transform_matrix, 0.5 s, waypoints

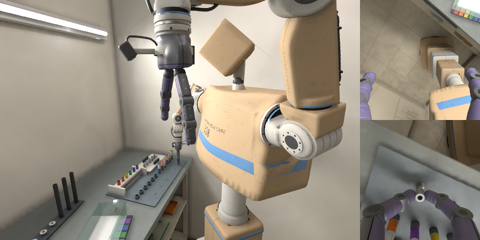R 45 -582 39, 1 2 -100, 29 96 2, 10, tips 0 -14 146, 0 13 147. L 327 244 554, 0 0 -100, 0 -100 0, 126, tips 0 75 146, 0 -74 147. Base. Camera 430 564 646, -32 -91 -25, -94 33 -1
right matrix: -0.957 0.291 0.008 0.045 0.291 0.957 0.019 -0.582 -0.002 0.020 -1.000 0.039; gripper: 0.010; thumb: 0.000 -0.014 0.146; index: 0.000 0.013 0.147
left matrix: 1.000 0.000 -0.001 0.327 0.000 -1.000 0.000 0.244 -0.001 0.000 -1.000 0.554; gripper: 0.126; thumb: 0.000 0.075 0.146; index: 0.000 -0.074 0.147
base: 0.000 0.000 0.000

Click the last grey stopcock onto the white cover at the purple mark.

right matrix: -0.957 0.291 0.007 0.049 0.291 0.957 0.019 -0.586 -0.001 0.020 -1.000 0.080; gripper: 0.000; thumb: 0.000 -0.004 0.141; index: 0.000 -0.002 0.139
left matrix: 1.000 0.000 -0.002 0.328 0.000 -1.000 0.001 0.243 -0.002 -0.001 -1.000 0.554
